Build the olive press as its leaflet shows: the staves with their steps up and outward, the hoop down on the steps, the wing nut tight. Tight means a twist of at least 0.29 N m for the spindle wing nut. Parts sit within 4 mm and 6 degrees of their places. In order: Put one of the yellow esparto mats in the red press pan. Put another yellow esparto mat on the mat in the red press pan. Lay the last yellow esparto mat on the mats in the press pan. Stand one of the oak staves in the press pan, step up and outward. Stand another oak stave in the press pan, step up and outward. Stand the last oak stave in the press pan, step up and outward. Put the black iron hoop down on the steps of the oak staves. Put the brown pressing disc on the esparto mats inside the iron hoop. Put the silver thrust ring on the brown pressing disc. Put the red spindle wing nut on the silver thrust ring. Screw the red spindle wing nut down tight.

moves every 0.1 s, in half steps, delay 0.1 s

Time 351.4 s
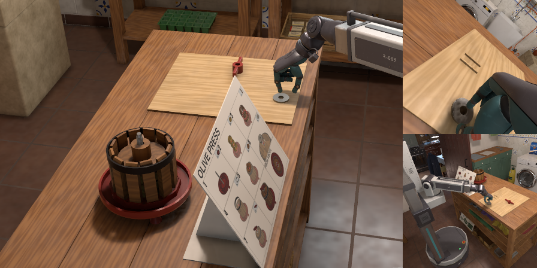C535 R559770687508600498404509527013t515525622i515570623m506537587r491531579l482533570e595714663

hold
hold
R497500499
R496500497
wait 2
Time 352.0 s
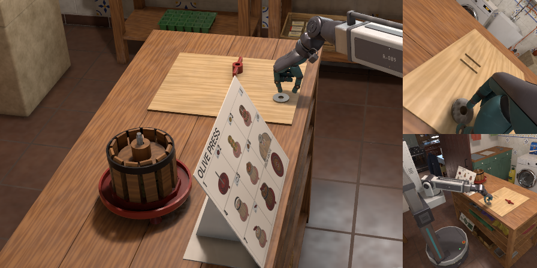C535 R559770686508600498404509527013t515525622i515570623m506537587r491531579l482533570e595714662

R498502501
hold
R500504500
R501508502
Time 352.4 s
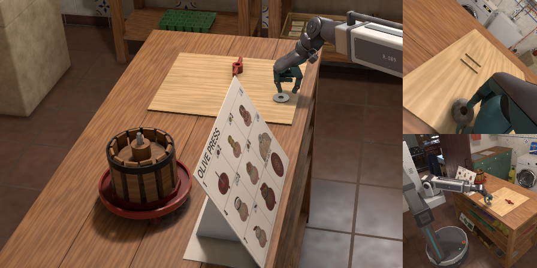C535 R559770686508600498404509527013t515525622i515570623m506537587r491531579l482533570e595714662

R501510502
R501510502
R503510501
R500510500
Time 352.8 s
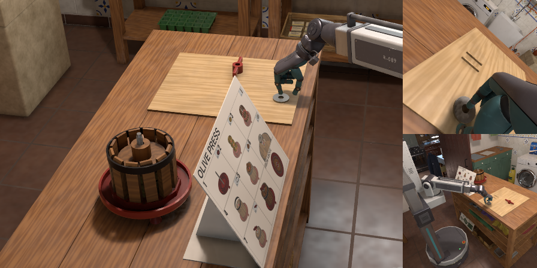C535 R560772686508600498404509527013t515525622i515570623m506537587r491531579l482533570e596716663

R500510500
R498508501
R498508501
R497508499
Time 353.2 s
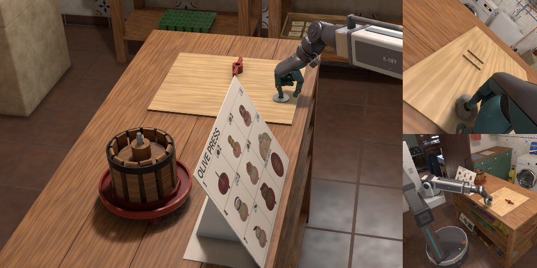C535 R560774687508600498404509527013t515525622i515570623m506537587r491531579l482533570e596717663

R499510498
R500510500
R498508501
R498508501
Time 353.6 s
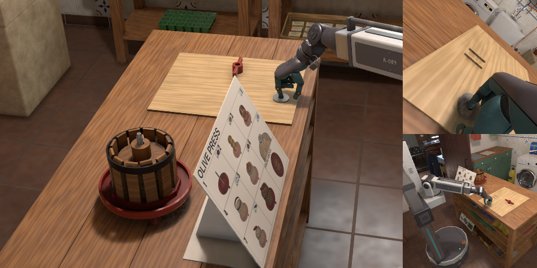C535 R560776686508600498404509527013t515525622i515570623m506537587r491531579l482533570e596719663

R498508501
R498500501
hold
hold
hold
